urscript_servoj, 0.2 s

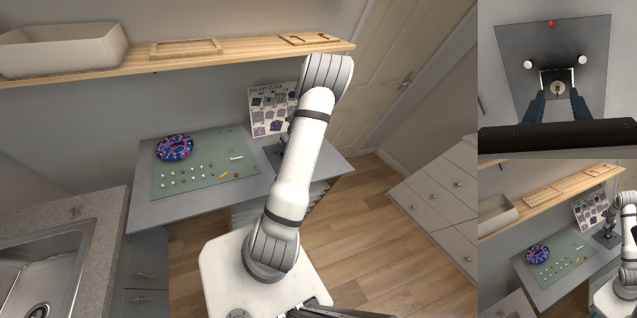R joints 41 36 104 0 39 -36, 462 -350 66, 1 0 -100, -9 -100 0, 38. Torso joints 578. Base. Head -21 50. Camera -4 122 705, 60 -23 -76, -36 -93 0
servoj([0.7181, 0.6276, 1.8221, 0.0048, 0.6815, -0.6361])
rq_move(168)
set_torso([0.578])
set_base([0.000, 0.000, 0.0000])
set_head([-0.3718, 0.8693])

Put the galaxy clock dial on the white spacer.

servoj([0.7180, 0.6083, 1.8167, 0.0046, 0.7074, -0.6358])
